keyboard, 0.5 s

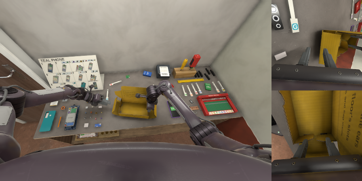R 98 745 331, 0 100 1, 8 -1 100, 49. L -212 748 362, 70 71 2, 71 -70 -8, 35. Base. Head 0 57. Camera 1612, 0 84 54, 100 0 0

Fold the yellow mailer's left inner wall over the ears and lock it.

L> w4 l1
